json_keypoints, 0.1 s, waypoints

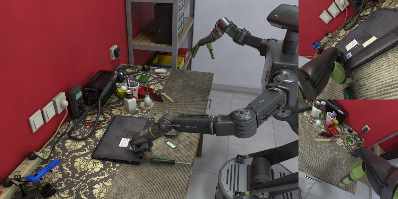R 439 -225 219, 0 0 -100, 100 0 0, 96, tips 15 -12 123, 21 106 124, 4 106 125, -13 107 122, -28 104 102. L 619 474 26, 10 1 -99, -99 -7 -10, 16, tips 17 -24 107, 17 -67 107, 6 -44 66, -10 -42 59, -22 -40 54. Camera 285 1382 880, 26 -82 -52, -96 -29 -2
{"right": {"points": [439.7, -224.9, 338.9, 381.4, -225.1, 219.1, 497.4, -225.1, 218.8], "thumb": [15.0, -12.0, 123.1], "index": [21.1, 105.7, 124.2], "middle": [4.0, 106.3, 125.3], "ring": [-12.5, 106.7, 121.6], "little": [-28.1, 104.4, 102.2]}, "left": {"points": [606.9, 473.2, 145.0, 601.4, 473.2, 23.7, 637.3, 475.5, 27.5], "thumb": [17.2, -24.3, 107.3], "index": [17.4, -66.7, 106.9], "middle": [6.3, -44.5, 66.3], "ring": [-9.6, -41.9, 59.3], "little": [-21.6, -40.1, 53.7]}}

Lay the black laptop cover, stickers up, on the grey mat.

{"right": {"points": [439.3, -225.2, 339.0, 381.2, -225.3, 219.1, 497.2, -225.3, 218.9]}, "left": {"points": [591.8, 472.8, 144.0, 592.5, 473.2, 23.4, 614.9, 474.6, 25.7], "thumb": [17.2, -28.3, 104.8], "index": [17.5, -64.0, 106.4], "middle": [6.3, -43.5, 67.1], "ring": [-9.6, -42.0, 59.2], "little": [-21.0, -40.1, 54.6]}}
